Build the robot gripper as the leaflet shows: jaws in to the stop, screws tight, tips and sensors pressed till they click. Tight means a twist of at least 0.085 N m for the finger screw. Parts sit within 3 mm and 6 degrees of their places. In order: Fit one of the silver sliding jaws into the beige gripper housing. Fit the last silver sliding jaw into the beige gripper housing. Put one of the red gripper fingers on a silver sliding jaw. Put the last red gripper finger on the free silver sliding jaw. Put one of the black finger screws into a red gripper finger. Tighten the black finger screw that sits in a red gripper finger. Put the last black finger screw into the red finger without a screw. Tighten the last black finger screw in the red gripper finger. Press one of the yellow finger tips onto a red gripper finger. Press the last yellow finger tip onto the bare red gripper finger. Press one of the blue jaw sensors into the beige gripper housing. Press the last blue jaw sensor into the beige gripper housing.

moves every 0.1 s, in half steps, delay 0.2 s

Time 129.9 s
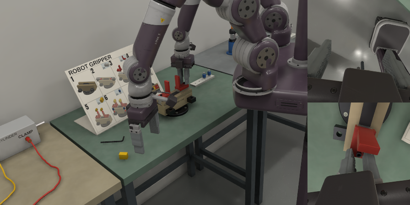C528 R520664593500600499402500522018e553545583 L482641453499600500543501590094e523529466

R503500499502408501500
R502500501502432501483
R504498502500464500500
hold
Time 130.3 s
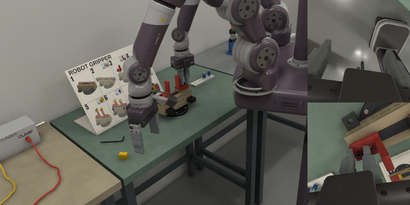C528 R520664593501600500414500449018e553546583 L482641453499600500543501590094e523529466

hold
R502498501500504500500
R502498501500524500500
R502498501499550502500
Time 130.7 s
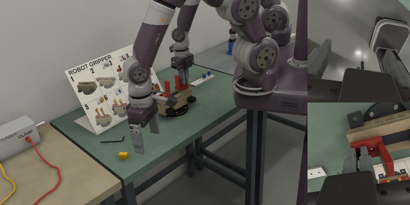C528 R520664593501600499419500441009e553546583 L482641453499600500543501590094e523529466

R502498501499582502500
R502498501500604500500
R502498501500614500500
R503498499499616502500
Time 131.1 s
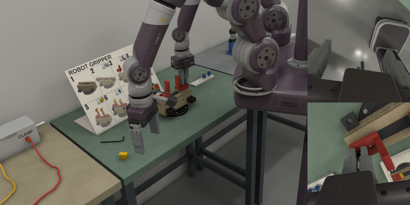C528 R520664593500600499401500483009e553546583 L482641453499600500543501590094e523529466

R503498499497618501500
R502498501498618499500
R502498501498616499500
R502498501499616502500
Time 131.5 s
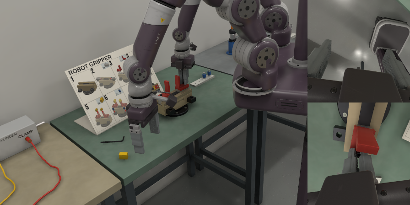C528 R520664593499600499423500564009e553545583 L482641453499600500543501590094e523529466

R502498501499618502500
R502498501500616500500
R502498501498616499500
R502498501499618502500
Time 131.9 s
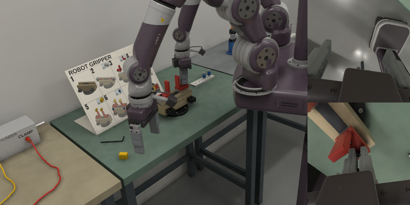C528 R520664593499600500489500599009e553545583 L482641453499600500543501590094e523529466

R502498501499618502500
R503498499499618502500
R503498499499618502500
R502498501499616502500
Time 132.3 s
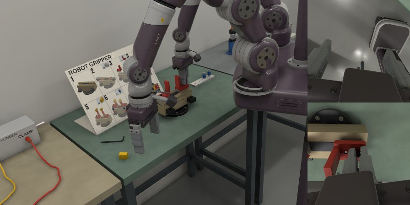C528 R520664593500600501577500564009e553545582 L482641453499600500543501590094e523529466

R502498501499618502500
R502498501499618502500
R503498499499616502500
R503498499499618502500
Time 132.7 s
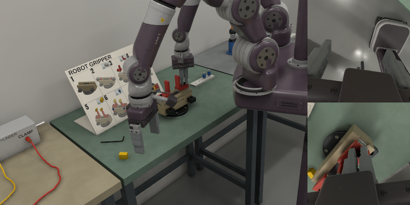C528 R520664593501600501598500482009e553546582 L482641453499600500543501590094e523529466

R503498499499616502500
R502498501499612502500
R502498501499592502500
R502498501500568500500
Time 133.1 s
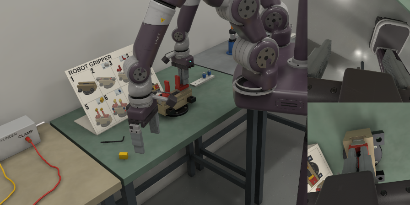C528 R520664593501600501559500419009e553546582 L482641453499600500543501590094e523529466

R503498499500536500500
hold
hold
R502498501500500500515
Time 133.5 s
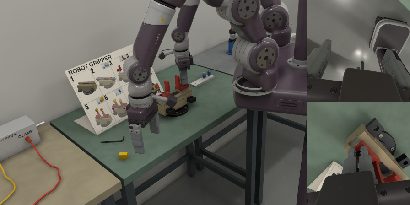C528 R520664593501600500511500401009e553546583 L482641453499600500543501590094e523529466

R502498501500500500509
hold
hold
R504500502499496502500
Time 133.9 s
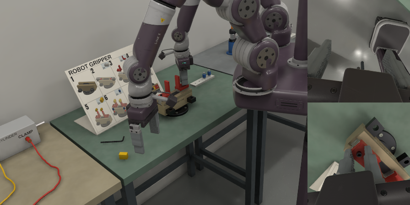C528 R520664593501600500511500401018e553546583 L482641453499600500543501590094e523529466

R504498502500476500500
R502498501500450500500
R503498499500420500500
R503498499500396500500
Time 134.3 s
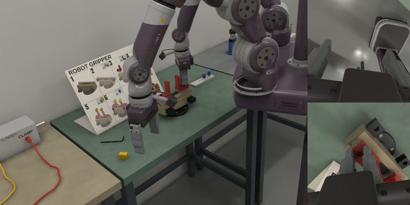C528 R520664593501600501523500403018e553546583 L482641453499600500543501590094e523529466

R502498501500386500500
R502498501500382500500
R504500502500382500500
R504500502500384500500
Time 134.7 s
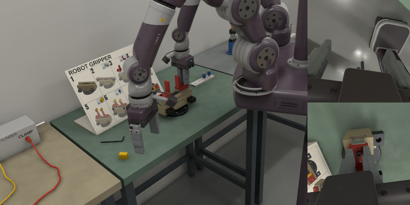C528 R520664593500600501584500446018e553545582 L482641453499600500543501590094e523529466

R502498501500382500500
R502498501502382501500
R502498501502384501500
R502498501501382498500
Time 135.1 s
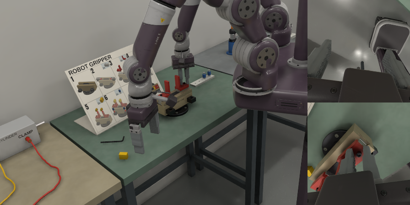C528 R520664593500600501595500530018e553545583 L482641453499600500543501590094e523529466

R502498501501382498500
R502500501500382500500
R504500502500382500500
R504498500500382500500
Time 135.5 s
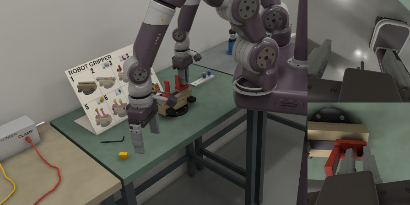C528 R520664593499600500539500592018e553545583 L482641453499600500543501590094e523529466

R503498499502384501500
R502498501502382501500
R502498501500382500500
R502498501500384500500
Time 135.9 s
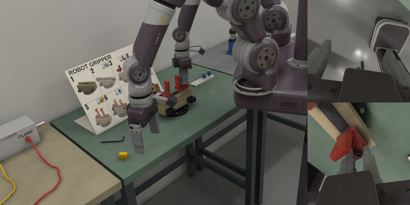C528 R520664593499600500454500589018e553545583 L482641453499600500543501590094e523529466

R504500502502384501500
R504500502502384501500
R504498500500382500500
R503498499501386498500
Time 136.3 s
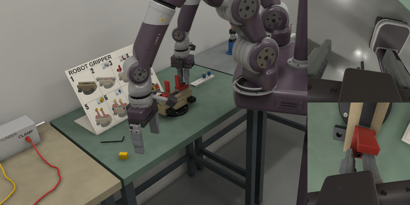C528 R520664593500600499402500522018e553546583 L482641453499600500543501590094e523529466

R502498501502406501500
R502498501500434500483
R504498502500464500500
hold
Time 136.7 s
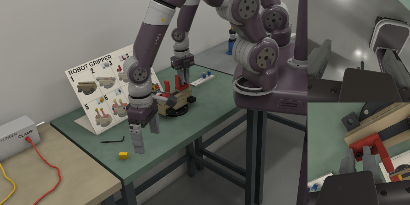C528 R520664593501600499414500449018e553546583 L482641453499600500543501590094e523529466

hold
hold
hold
R502500501500504500500
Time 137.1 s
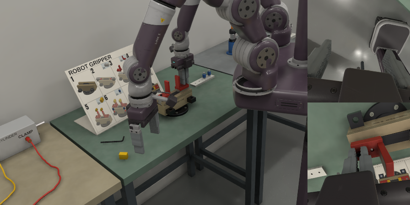C528 R520664593501600499419501441008e553546583 L482641453499600500543501590094e523529466

R502500501500524500500
R500500500499550502500
R500500500499582502500
R502500501500604500500
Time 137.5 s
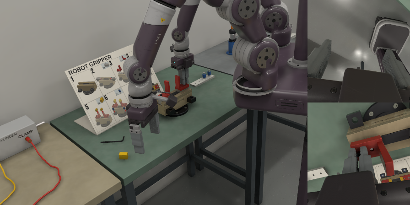C528 R520664593501600499413501451008e553546583 L482641453499600500543501590094e523529466

R502500501500614500500
R502500501499616502500
R502500501499616502500
R502500501497618501500
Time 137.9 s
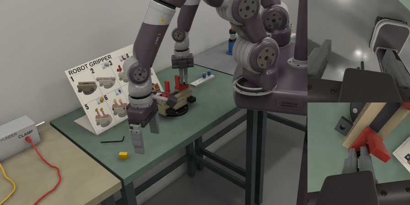C528 R520664593500600500403500526008e553545583 L482641453499600500543501590094e523529466

R502500501498616499500
R502500501498618499500
R502500501499616502500
R503500499499618502500
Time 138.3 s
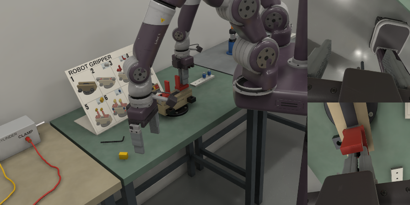C528 R520664593500600500457500590008e553545583 L482641453499600500543501590094e523529466

R503500499497618501500
R502500501497618501500
R502500501498618499500
R503500499500616500500
